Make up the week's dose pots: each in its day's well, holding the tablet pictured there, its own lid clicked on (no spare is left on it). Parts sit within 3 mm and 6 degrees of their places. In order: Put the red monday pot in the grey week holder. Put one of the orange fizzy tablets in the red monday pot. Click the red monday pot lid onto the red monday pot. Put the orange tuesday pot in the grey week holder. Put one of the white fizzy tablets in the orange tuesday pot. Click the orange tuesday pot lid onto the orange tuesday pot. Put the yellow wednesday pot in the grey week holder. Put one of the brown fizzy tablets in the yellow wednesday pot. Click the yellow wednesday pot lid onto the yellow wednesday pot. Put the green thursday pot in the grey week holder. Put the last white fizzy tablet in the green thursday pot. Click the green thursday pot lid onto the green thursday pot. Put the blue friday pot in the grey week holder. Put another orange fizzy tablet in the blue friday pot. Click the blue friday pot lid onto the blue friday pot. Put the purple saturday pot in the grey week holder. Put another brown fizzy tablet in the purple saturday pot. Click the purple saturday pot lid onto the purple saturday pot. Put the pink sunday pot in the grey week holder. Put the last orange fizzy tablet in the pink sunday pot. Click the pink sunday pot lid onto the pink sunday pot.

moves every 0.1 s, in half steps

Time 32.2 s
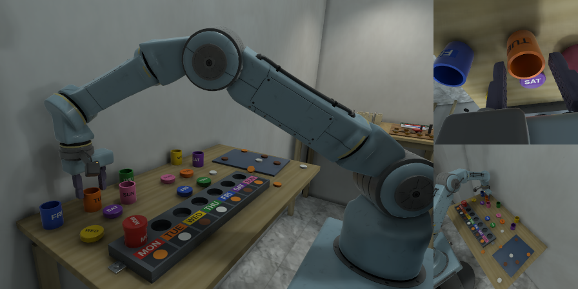C516 R424578391500600500557500582046e497498373

R502516504
R503504503
R501502502
hold
R500500500500500500490
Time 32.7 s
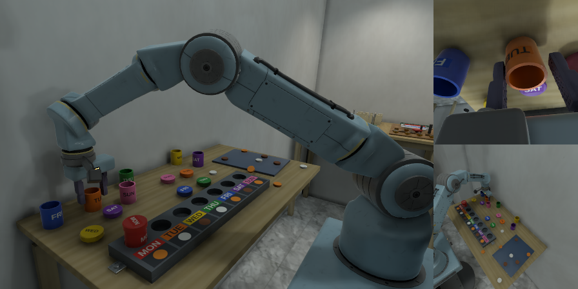C516 R424580392500600500557500582046e497499372

R500500500
hold
hold
R500500500500500500494
hold
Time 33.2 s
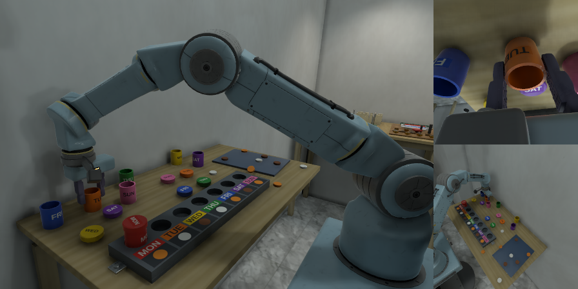C516 R424580392500600500557500582039e497499372

hold
hold
R507476497
R521454488
R547456474
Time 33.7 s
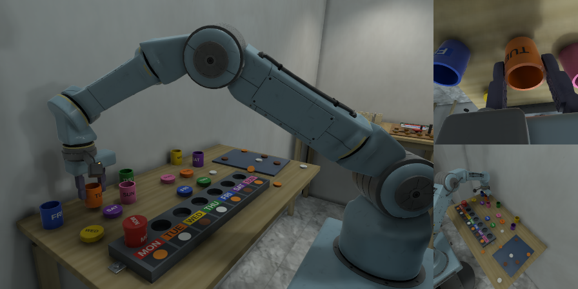C516 R426575391500600500557500582039e499495371

R573472462
R585480456
R586484453
R586486453
R586486453
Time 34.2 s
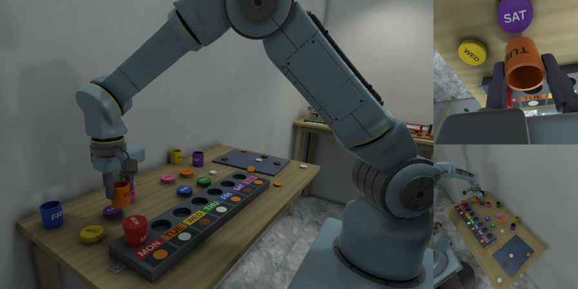C516 R448569379500600500557500582039e516476364

R587486455
R585488454
R572492460500500500500
R556498470
R532510483
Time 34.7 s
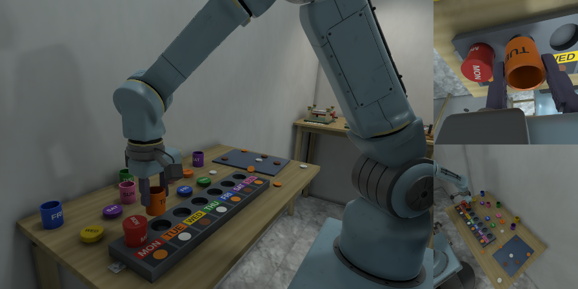C516 R469567368500600500557500582039e531465359

R511516495
R498514501
hold
hold
hold
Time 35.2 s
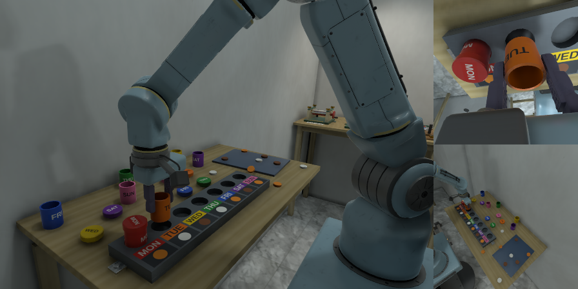C516 R470570367500600500557500582039e531465359

R500510500
R502522499
R502528499
R500526500
R498526501
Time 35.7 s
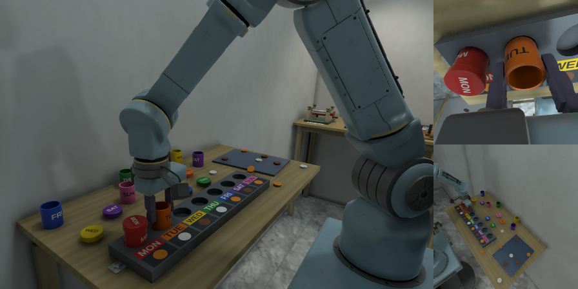C516 R471576367500600500557500582039e528467358

R500526500
R500516500
hold
hold
R500502500500500500510
R500502500500500500508
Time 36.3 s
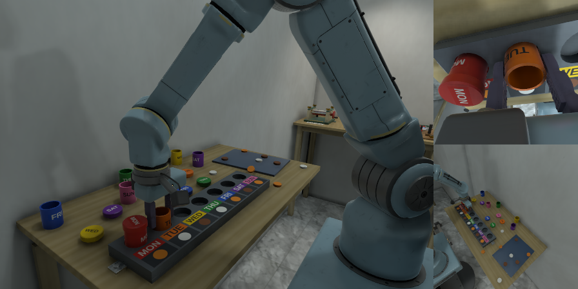C516 R471578367500600500557500582039e526468358

hold
hold
R500496500
R499490498
R498474496
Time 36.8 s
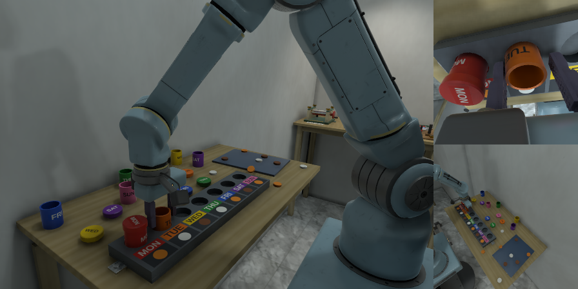C516 R471578367500600500557500582047e526468358

R499452498
R509442514500500500486
R522446538
R537464562
R547490577
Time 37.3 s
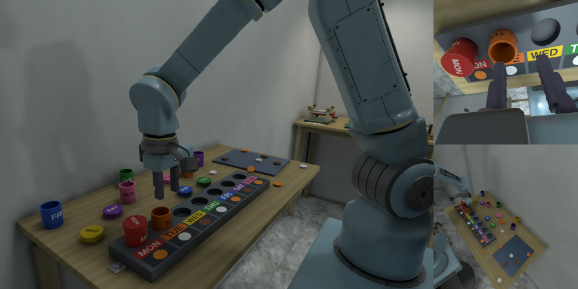C516 R475565374500600500557500582033e536461363

R554506588
R555510591
R555510591
R555510589e512494532
R555510589
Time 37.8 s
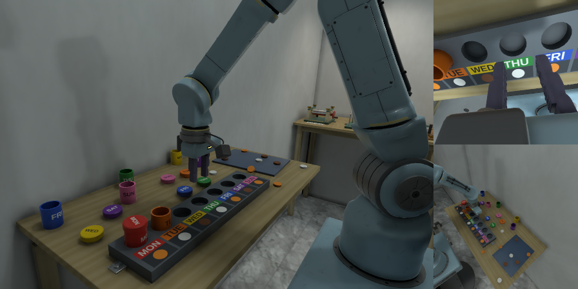C516 R490567399500600500557500582033e542459373

R555510589
R555510591
R555510589
R555510589
R555510591502500499500
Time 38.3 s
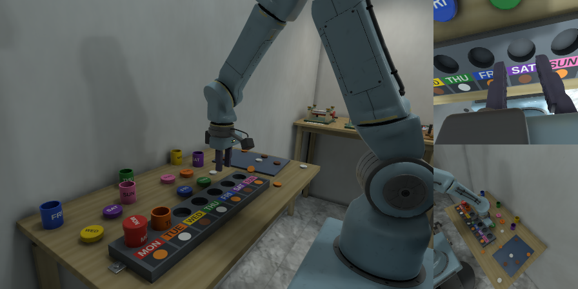C516 R505570423500600499557501582033e544459385

R555508591
R555510589
R557510590
R557510590
R555510589
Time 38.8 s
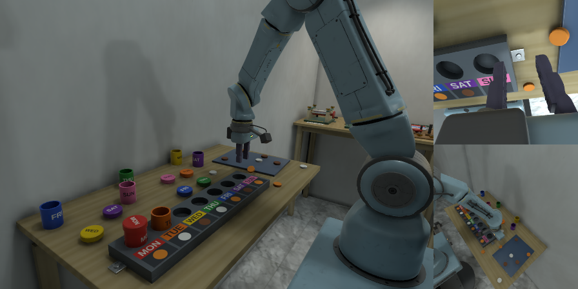C516 R521573448500600500557500582033e547462400

R555510589
R555510589e505524555
R557510590
R551508582
R542506567
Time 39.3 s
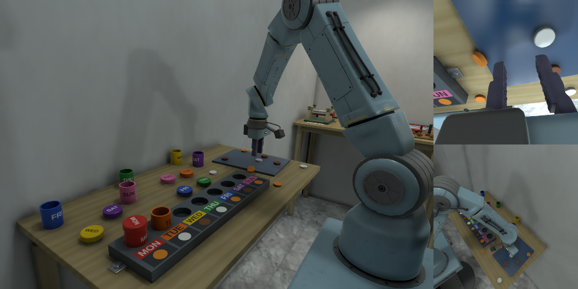C516 R536575473500600500557500582033e549468416

R526504543
R511502519
hold
hold
R500500500
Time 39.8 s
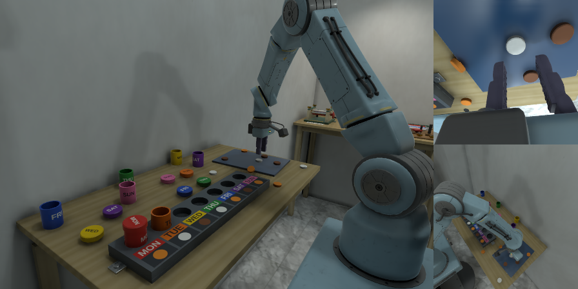C516 R540576478500600500557500582033e551470419

R498510501
R493526503
R491536504
R496532502
R501524502
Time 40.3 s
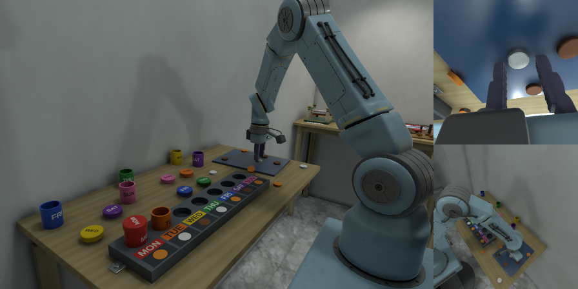C516 R538582479500600500557500582033e549473423

R502516504
R502508504
hold
hold
R499500498500500500490
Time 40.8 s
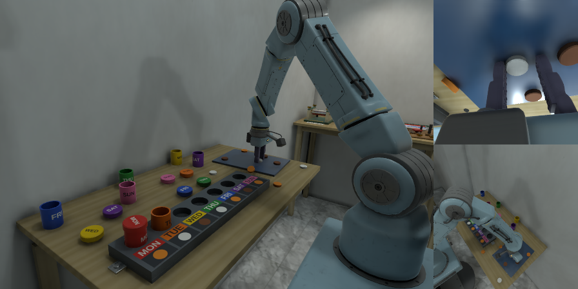C516 R539584479500600500557500582033e548474424

hold
R500500500
hold
hold
hold
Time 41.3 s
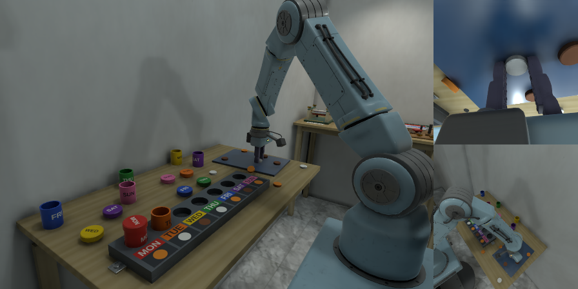C516 R539584479500600500557500582024e548474424

R500500500500500500497
hold
hold
R489484481
R475470461
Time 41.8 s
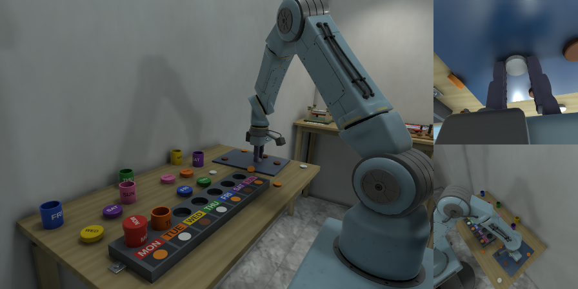C516 R537582477500600500557500582024e548473423

R461470434
R450478420
R445482411
R447484410
R446486408
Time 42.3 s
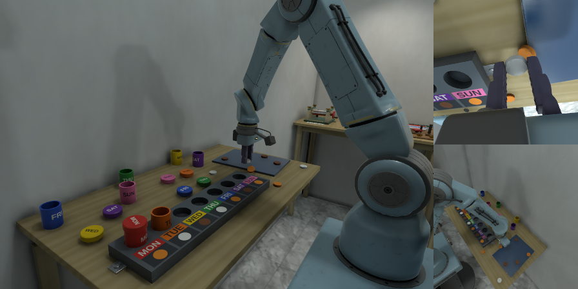C516 R523576454500600500557500582024e545465406

R445488409
R445488409
R445486409
R445486409
R444486407e490490441
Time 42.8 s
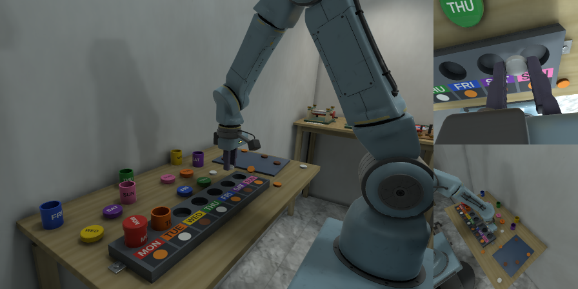C516 R508573429500600500557500582024e543461390

R445486409
R445486409
R445486409
R446486408
R446488408
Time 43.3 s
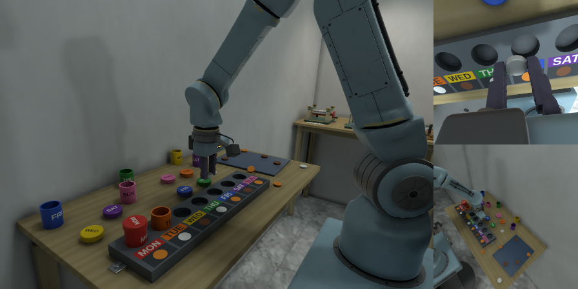C516 R493569404500600501557499582024e541459375

R445488409
R445488409
R446486408
R446486408
R445488411
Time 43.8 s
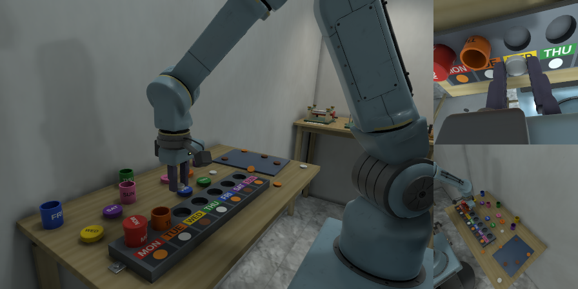C516 R478565378500600501557499582024e538461364

R454490424
R467492443498500501500
R482494466
hold
hold
